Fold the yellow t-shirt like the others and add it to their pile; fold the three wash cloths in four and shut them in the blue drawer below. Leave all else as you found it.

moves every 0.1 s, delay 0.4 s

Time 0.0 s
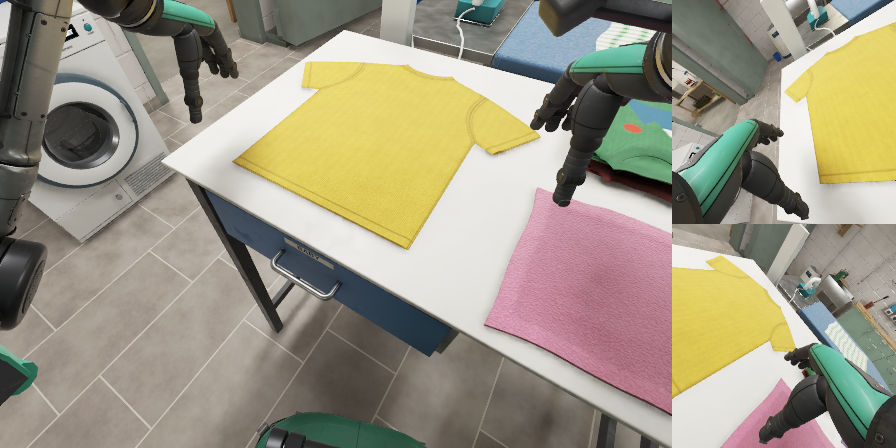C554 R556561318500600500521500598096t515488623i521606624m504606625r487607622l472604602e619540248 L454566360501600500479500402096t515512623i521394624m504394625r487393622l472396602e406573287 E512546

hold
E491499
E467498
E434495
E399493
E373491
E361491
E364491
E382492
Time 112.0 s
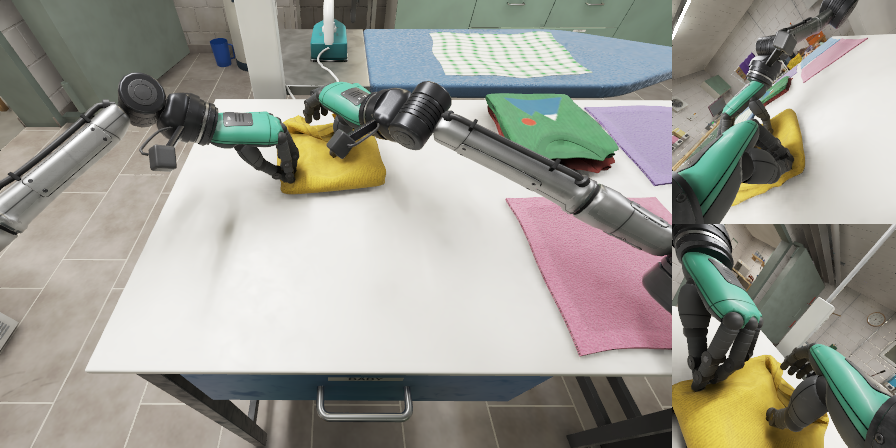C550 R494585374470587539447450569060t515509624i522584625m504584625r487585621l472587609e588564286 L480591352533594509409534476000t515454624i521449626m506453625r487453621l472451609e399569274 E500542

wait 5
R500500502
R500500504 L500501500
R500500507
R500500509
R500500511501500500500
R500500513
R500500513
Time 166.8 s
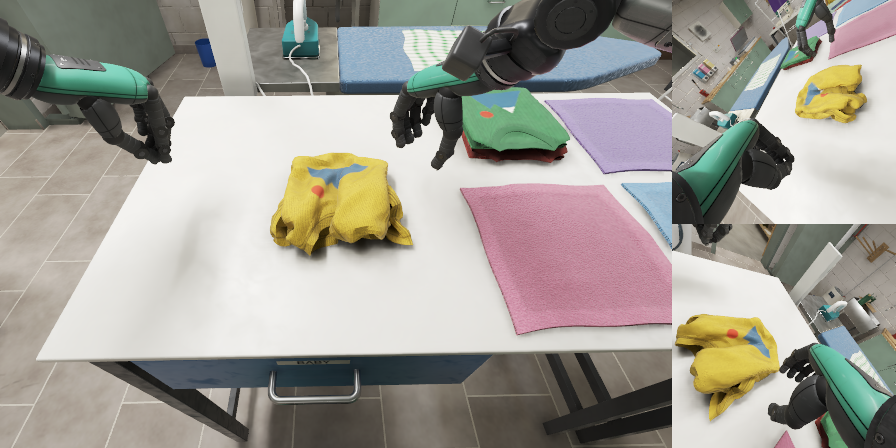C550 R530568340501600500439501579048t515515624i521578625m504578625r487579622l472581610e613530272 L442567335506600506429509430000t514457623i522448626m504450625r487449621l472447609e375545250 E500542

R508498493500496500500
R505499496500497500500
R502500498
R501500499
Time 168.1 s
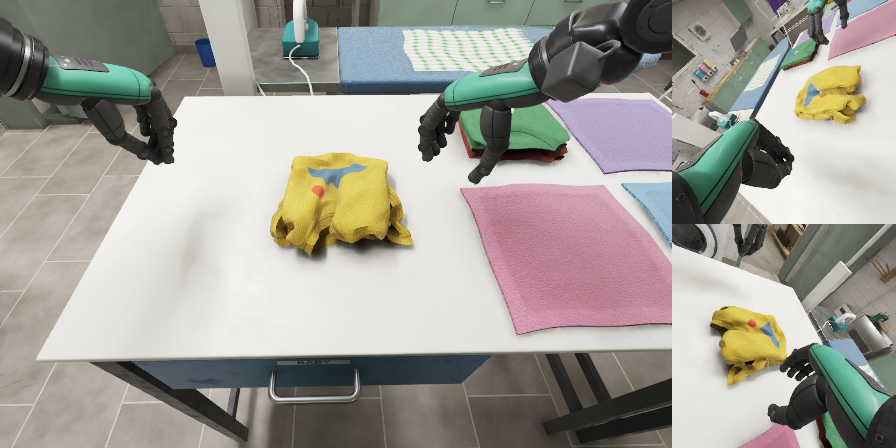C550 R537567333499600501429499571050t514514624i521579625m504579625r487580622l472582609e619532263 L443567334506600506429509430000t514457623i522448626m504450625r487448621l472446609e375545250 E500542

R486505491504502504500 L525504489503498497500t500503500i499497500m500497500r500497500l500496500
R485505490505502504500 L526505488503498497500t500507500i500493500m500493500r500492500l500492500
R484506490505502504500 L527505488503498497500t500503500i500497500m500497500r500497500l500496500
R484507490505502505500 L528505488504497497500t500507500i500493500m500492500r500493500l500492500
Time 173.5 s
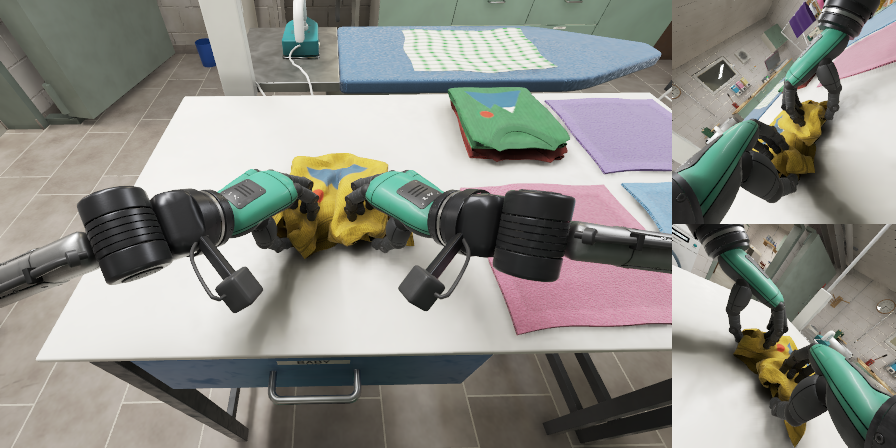C550 R511589323477593529442463573035t516525624i521574625m504576625r487573622l473575609e617546265 L486589322523593529443537427036t515476623i521427625m504423625r487427622l472425609e384565255 E500542

R500501501t500504499i500495499r500495500l500496500 L501501500t500500501i500503499m500504500r500506500l500506500
R500501501t500505499i500496499m500496499r500495500l500496500 L501501500
R500502500t500500501i500498500m500498500r500495500l500496500 Lt500502502i500503500m500501501r500503500l501504500
Rt499496502i500500501l500497500 L500501500t499504503i500501501m500500501r500503500
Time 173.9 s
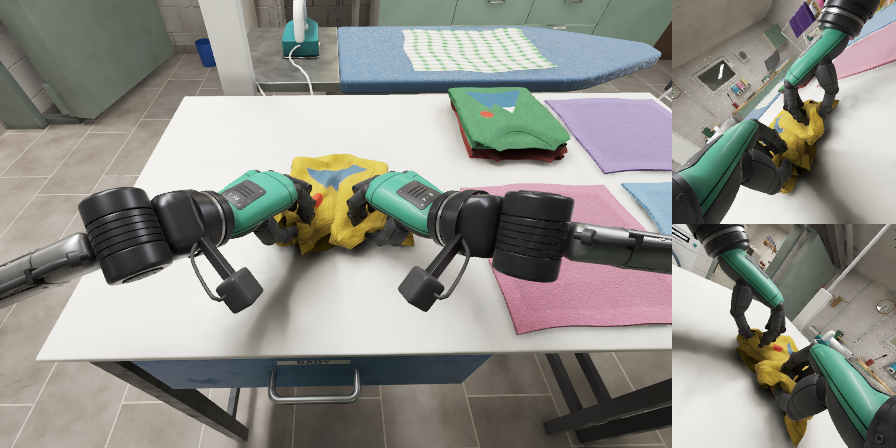C550 R511590323477593529442463573012t517539620i521564624m504569624r487569622l473570609e617546265 L486589322523593529443537427005t517455618i520438623m504431624r487430622l472428609e384565255 E500542

Rt499494502i500501501m500500501l500497500 Lt499506503i500500501l500502500
Rt499494502r500497500l500497500 Lt499505502r500503500l500502500
Lt500504501m500501500l500502500
Rt500496502i500501501r500499500l500500501 Lt500504501i500499501r500501500l500501500
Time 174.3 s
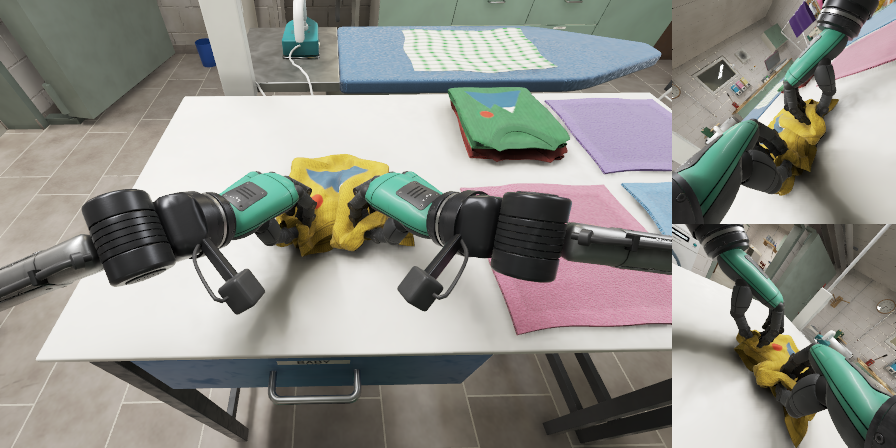C550 R511590324477593529442463573004t517543620i521560623m504564624r487563622l472565609e617546265 L486590322523593529443537427004t517456620i520439623m504435624r487436622l472435609e384566255 E500542

R500500501t500496502m500499501r500501499l500502500 L501500501t499505502m500501501r500499500l500499500
Rt500500501m500500501r500499499l500499500 Li500500501m500503501
R500501500t501513496i499494498m500496499r500498500 L500500500t500499500i500501500m500500501r500502500l500502500
Rt502522491i499489496m501494497r500497500l500497500 Lt501486496i500507498m500503499r500504500l500504500
Rt501514495i500492498m501495499 Lt502481493i500510497m500504498
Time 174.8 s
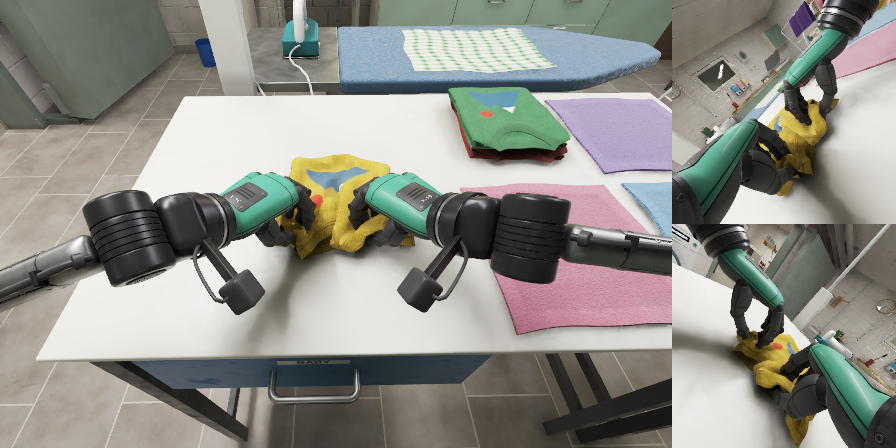C550 R511590323477593529442463573012t515536623i521561625m504564625r487560622l472562609e617546265 L486590322523593529443537427012t516463623i521439625m504435624r487440622l473438609e384566255 E500542

Rt501505498i500496499m500499500 Lt501489496i500506498m500503498
Rt502514494i500491497m500497499 Lt502485493i500510496m500504498l500501500
Rt503526486i499484493m500493497r500498500l500499500 Lt504474486i499516493m500507497r500501500
Rt504528485i499483493m500492497 L500500500t504473485i499517493
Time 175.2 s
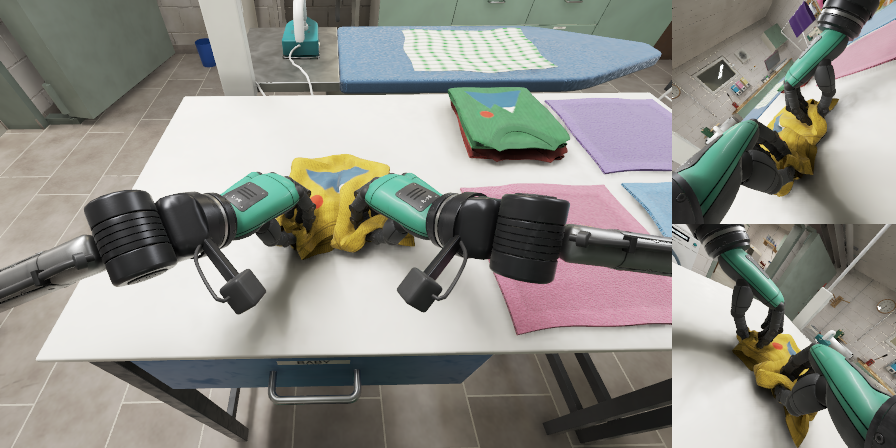C550 R511591324477593529442463573002t516543622i520558624m504561624r487559622l472561609e617546265 L487590322523593529443537427009t515463623i521440625m504437625r487441622l472439609e384566255 E500542

Rt504528484 Lt504473485l500501500
Rt504528484i499481492m500492497r501498500l500499500 Lt504473485i499519492m501506498r500502500
Rt504529484l500498500 Lt504473485i499520492l500502500
Rm501492497r500498500 Lm500507498
Ri501480492 Lt505473484i501521491
Ri501479492m501491497r500498499 Lt504472484r500502500l500501500
Rt504529483m500491496 Li497521491m501507497
Rm500490496r500498500l500499500 Li492519492l500501500
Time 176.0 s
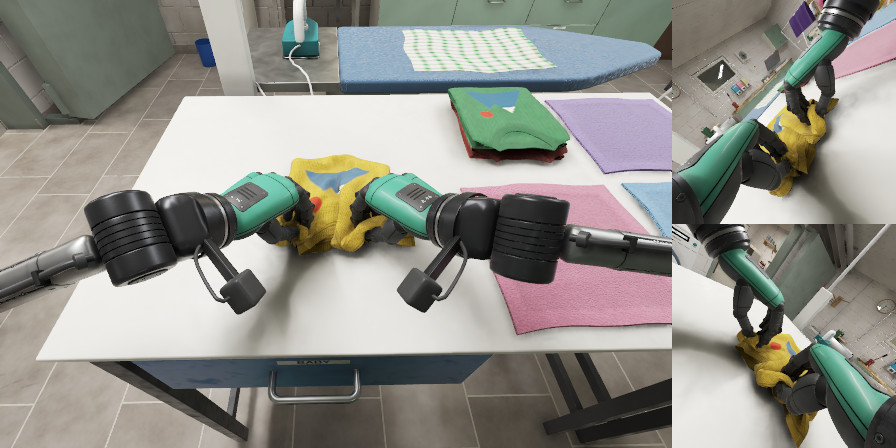C550 R511591324477593529442463573000t515544622i519559625m504559624r488557622l472558609e617546265 L487590322523593529443537427000t515455621i519441625m505442623r487444622l472442609e384566255 E500542

Rt502530483r500498500 Li491517493m501509496r500501499l500501500
Ri495479491
Rl501499500 Li495520491r500501500
Rt504531483 Li493518492r500501500l500501500
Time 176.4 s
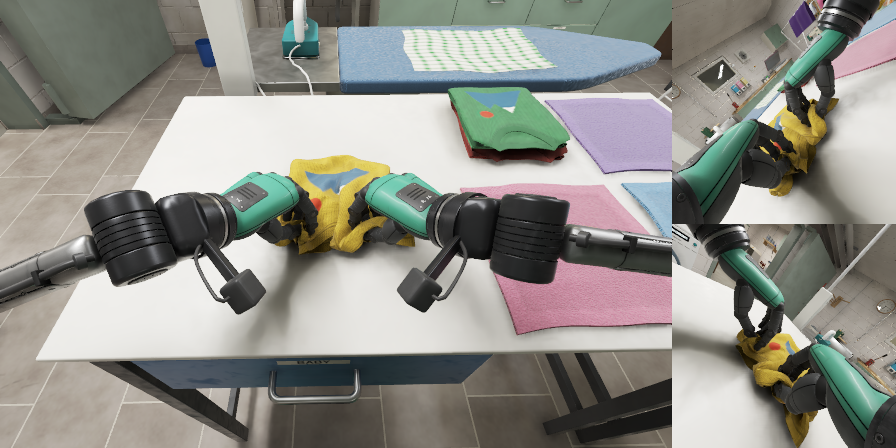C550 R511591324477593529442463573000t518544622i524559625m504559625r487555622l472557609e617546265 L487590322523593529443537427000t516450620i529445624m504442624r487446622l472444609e384566255 E500542

Rt505530483 Li491515493m501511495
R500499500 Lr500501500
R500497501i504477491m501490496r500498499 L500498500i492516492
R501494501 L499495501t509478487i498519491
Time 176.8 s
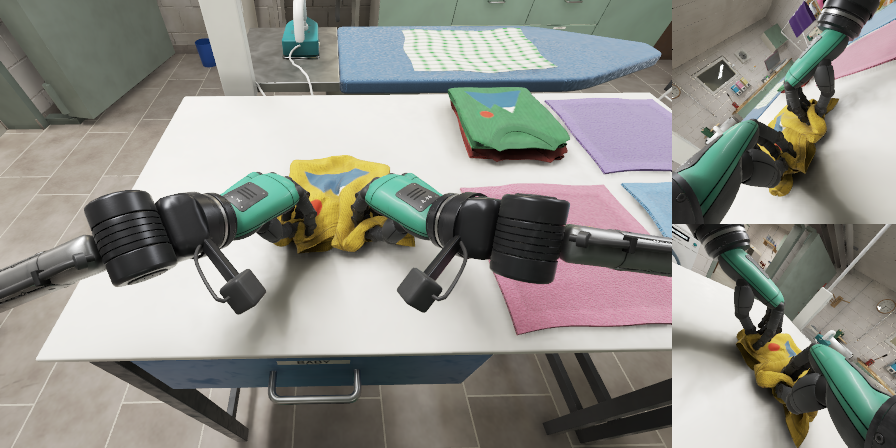C550 R511591324477593529442463573000t514544622i516559625m504558624r487555622l472555609e617546265 L487590322523593529443537427000t514449619i529448624m504440625r487446622l472445609e384566255 E500542

R501491502499501499500 L499491502499500501500
R502488503t506531482i504477490l500499500 L499488503
R502485504499500499500 L499486504499500501500
R502484504498500499500e500487503 L498484504499500501500
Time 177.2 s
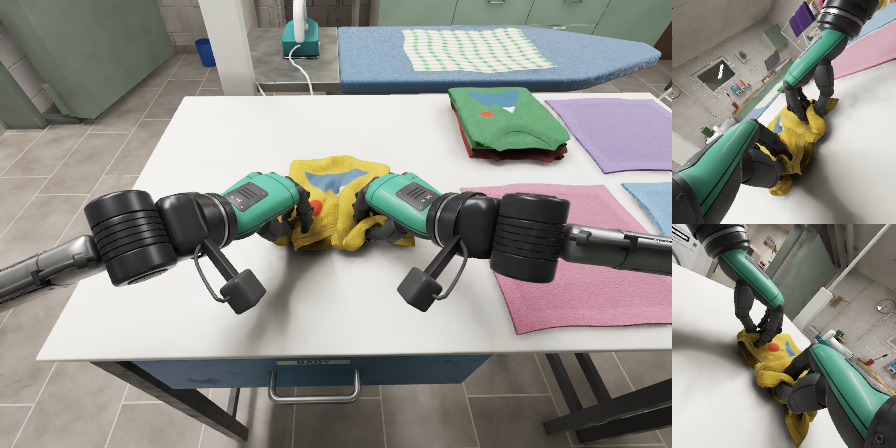C550 R511590324477593529442463573000t514545622i516559626m504558625r487554622l473555609e617546265 L487590322523593529443537427000t508448618i519445625m504438626r487447622l472446609e384566255 E500542

R502483504r500498500 L498484504
R502484504499500499500 L498485505
R502485506 L498485507
R502484508 L498484509
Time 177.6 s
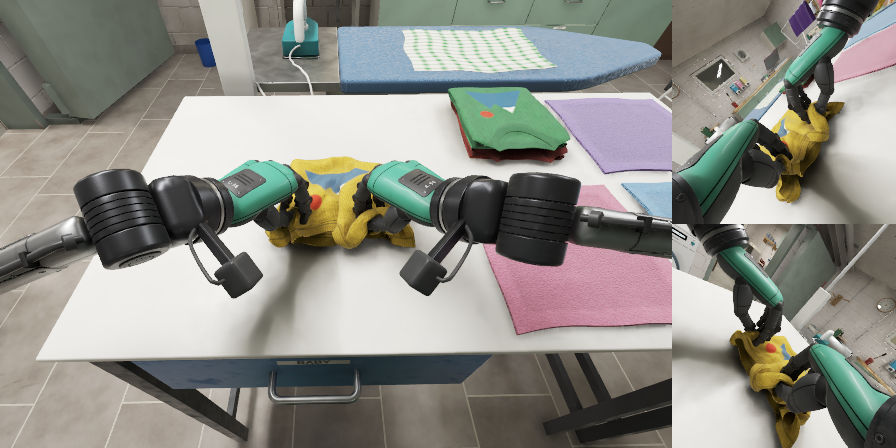C550 R511586325478593528442464573000t517544622i521559626m505558625r487554622l473554609e617544265 L486586323522593528443536426000t508448618i520445625m504438626r487447622l472446609e384564257 E500542

R502483511501500500500 L498482511500499500500
R503481513 L499481513
R503480515501501501500 L499480516501499499500
R502479517501501501500 L498479518
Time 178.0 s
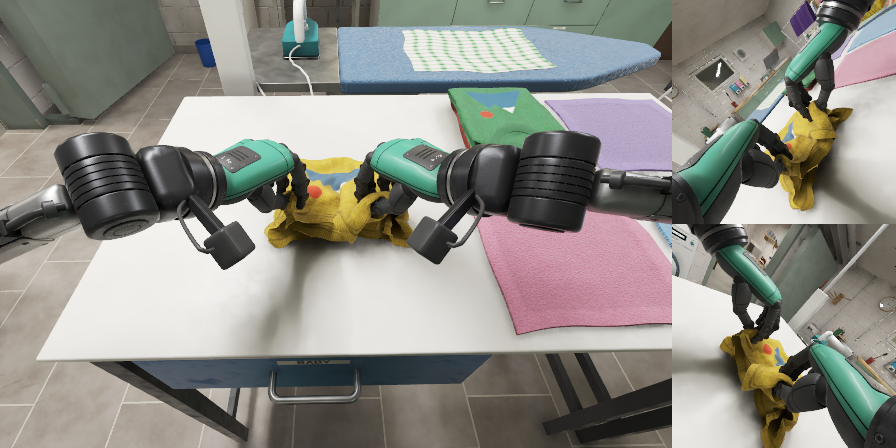C550 R512579327479594527442466574000t518544622i522559626m505558625r487553622l473554609e617540266 L485579326521594528442535426000t508448618i520445625m504438626r487447622l472446609e385562260 E500542

R502478519502501501500 L498478519501499499500
R502478520502501501500 L498478520502499499500
R503479521501501501500m500489495 L498478521502499499500
R503478521501501501500 L498478522502499499500
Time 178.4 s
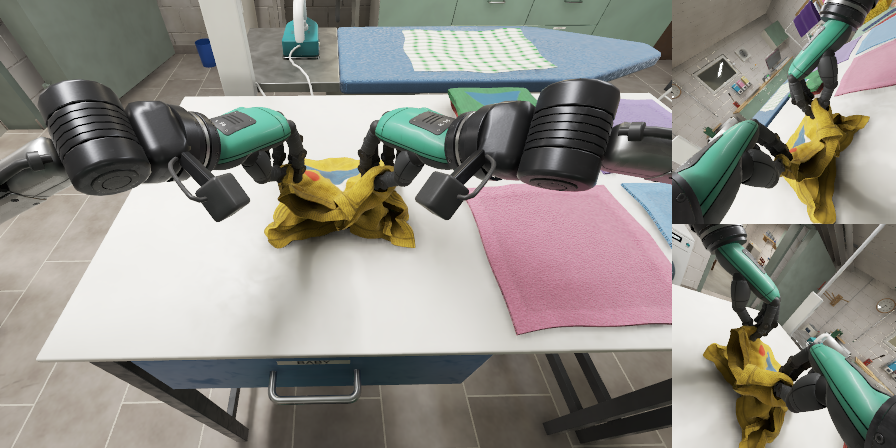C550 R513572332479594528442465574000t518544622i522559626m505558625r487552622l473554609e617537267 L485572331521594528443535426000t508448618i520445625m504438626r487447622l472446609e387561264 E500542

R502479521502501502500e496492506 L498479522502499498500
R502480520e494491507 L498480521
R502481519502501501500 L499481520501499499500
R502482518502502501500 L499481519502498499500
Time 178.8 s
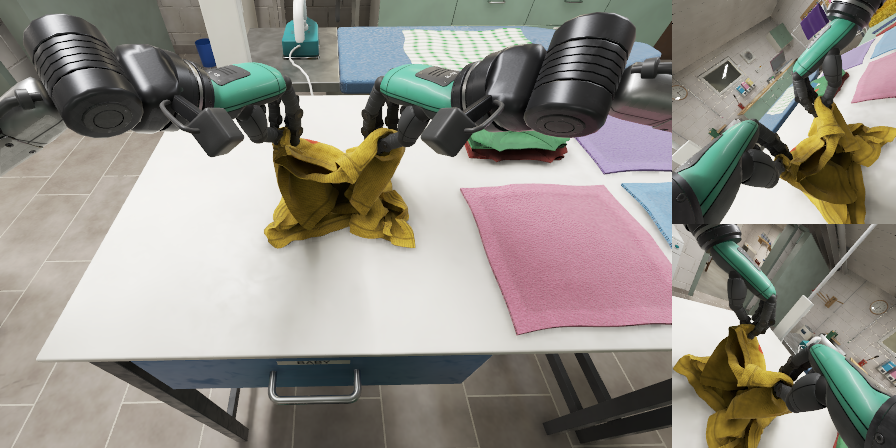C550 R514563340478593530444463574000t518544622i522559626m504558625r487552622l473554609e615535270 L484563340522593530445537426000t508448618i520445625m504438626r487447622l472446609e390559269 E500542

R503484517 L499484517
R502485516501501501500 L499485515502499499500
R501488513 L499488513
R501491510501500501500 L499491510501499499500
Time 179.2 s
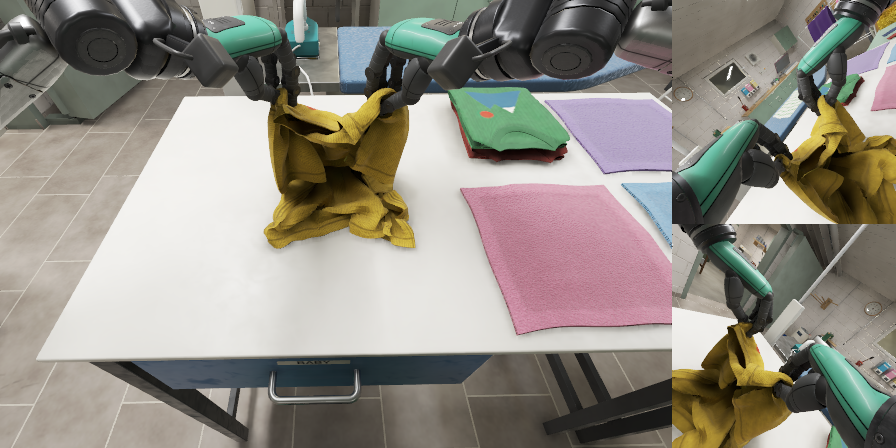C550 R515555349476592532445460574000t518544622i522559626m504558625r487552622l473554609e613531273 L483555349523592532446540426000t508448618i520445625m504438626r487447622l472446609e393557275 E500542

R501493507 L499493507
R501495504501501500500 L499495504
hold
L500499500
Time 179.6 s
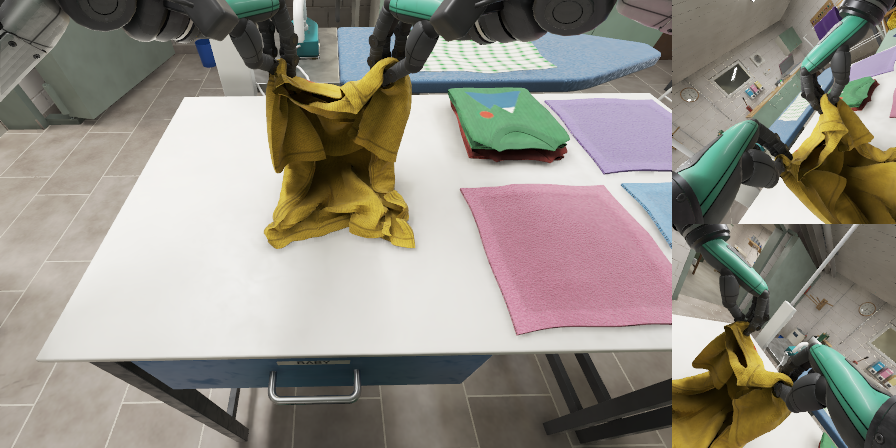C550 R516549356476591534447459574000t518544622i522559626m504558625r487552622l473554609e611530275 L483549355524591534448542426000t508448618i520445625m504438626r487447622l472446609e396555278 E500542

hold
R500500500
hold
hold
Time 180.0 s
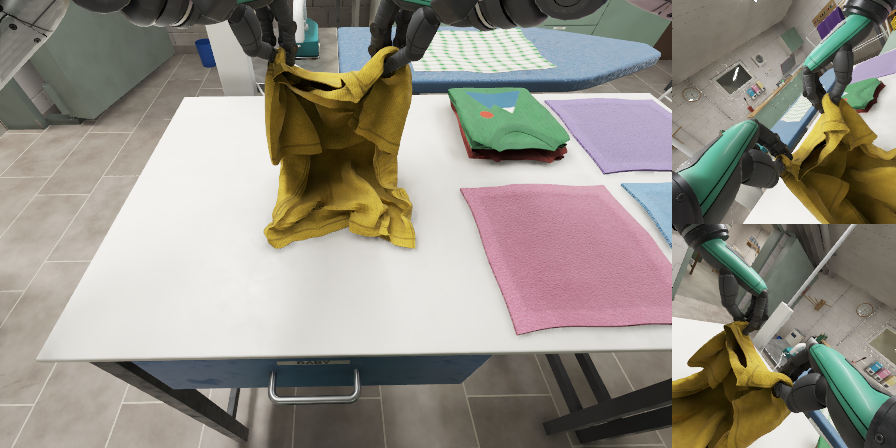C550 R516547358476591535448458574000t518544622i522559626m504558625r487552622l473554609e610530276 L483547358524591534448542425000t508448618i520445625m504438626r487447622l472446609e397555280 E500542

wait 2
R500497499 L500497499
R501495498500499500500 L499495499
R501491497501499501500 L499491497501500500500
R502487497 L498487496501501499500e496493499
R502483496501500501500 L498483495502501499500
R502480494501499501500 L497480495502501499500
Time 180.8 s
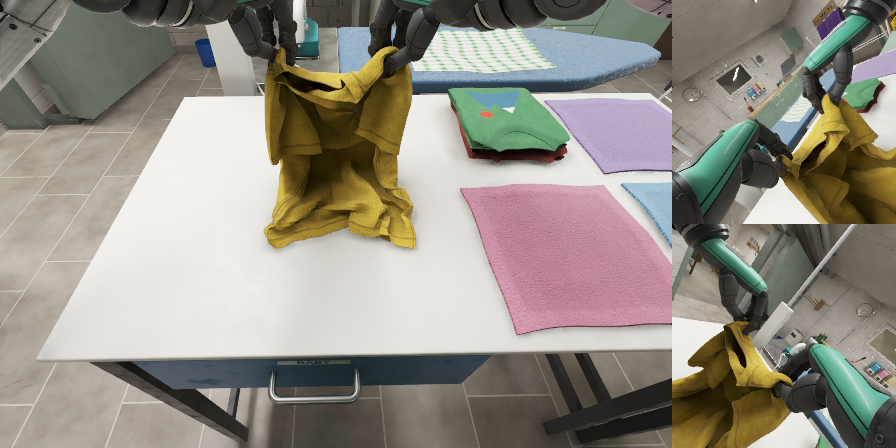C550 R516547358476591535448458574000t518544622i522559626m504558625r487552622l473554609e610530276 L483547357524591535448542425000t508448618i520445625m504438626r487447622l472446609e397555280 E500542

R502478493502499501500 L497478493502501499500
R503475493502499501500 L497475493502501499500
R504474493502499501500e503491495 L497474492502501498500
R504473492502499502500e502490495 L497472492502501498500
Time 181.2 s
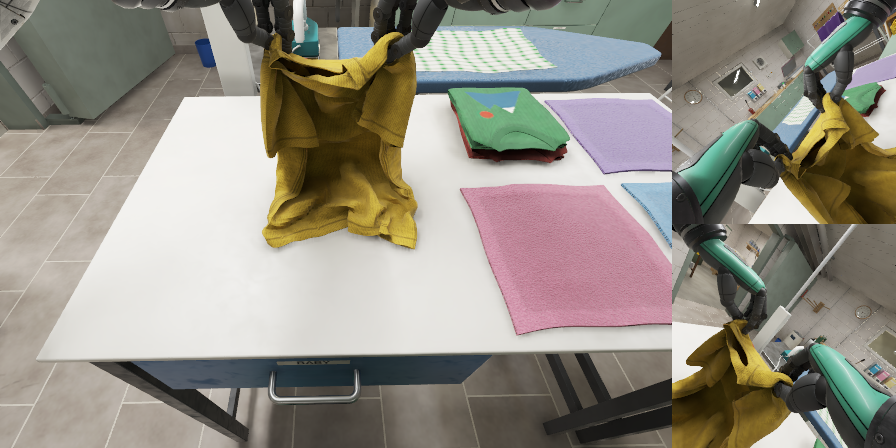C550 R517542357474590536448456573000t518544622i522559626m504558625r487552622l473554609e611528275 L482542356525590536448544427000t508448618i520445625m504438626r487447622l472446609e396552280 E500542

R503472491502499502500e503490494 L496472491502501498500
R503472491502498502500e502494496 L496471491502501498500
R503473492502498501500e503495496 L496473491502501499500
R504474492502499501500e502494496 L496474492502501499500
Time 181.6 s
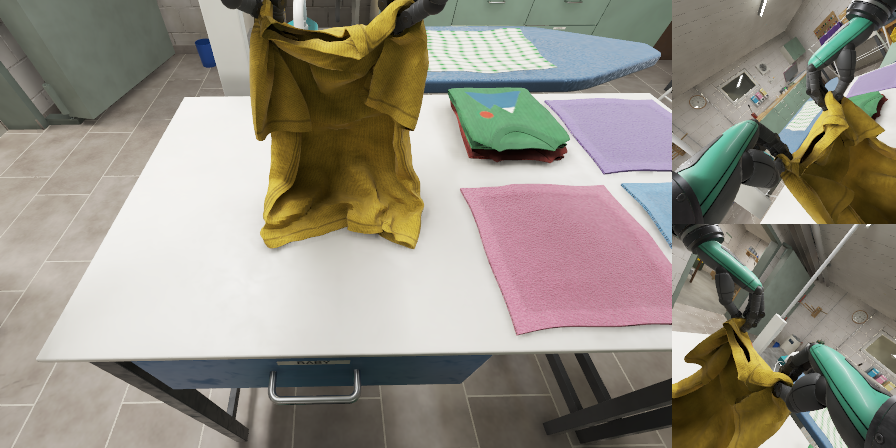C550 R518532354473589538447453571000t518544622i522559626m504558625r487552622l473554609e612526273 L481532354527588538448547429000t508448618i520445625m504438626r487447622l472446609e396549280 E500542

R503474492502499502500 L497475492502502498500
R503476492502499502500 L497476492502501498500
R503478492502499501500 L497478491502501498500
R503478491502499501500 L497477491502501499500
